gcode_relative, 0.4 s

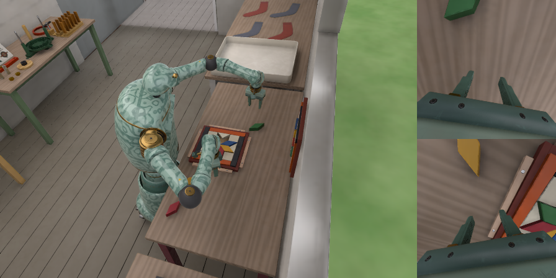R 371 -219 58, 0 0 -100, -26 97 0, 56. L 635 256 57, 0 0 -100, -87 49 1, 56. Base. Camera 444 -1083 1242, -6 67 -74, 100 -1 -9

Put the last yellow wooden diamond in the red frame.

M100 (base) -21.6 24.3 -6.7
